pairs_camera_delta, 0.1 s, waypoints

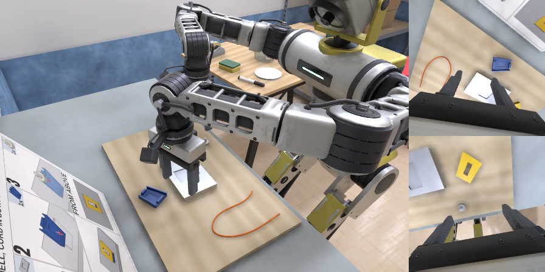R -20 -58 869, 0 80 60, -51 -51 69, 110. L -53 95 643, 1 80 60, -77 -38 52, 65. Base. Camera 555, -1 -80 -60

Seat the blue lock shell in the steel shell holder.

R: position x=+0 y=+0 z=+0 rotation rx=+0.0 ry=+0.3 rz=+0.1 | L: position x=-69 y=+4 z=+35 rotation rx=-0.3 ry=-8.0 rz=-5.3 | base forward=+1 left=+0 turn_left=+0.0
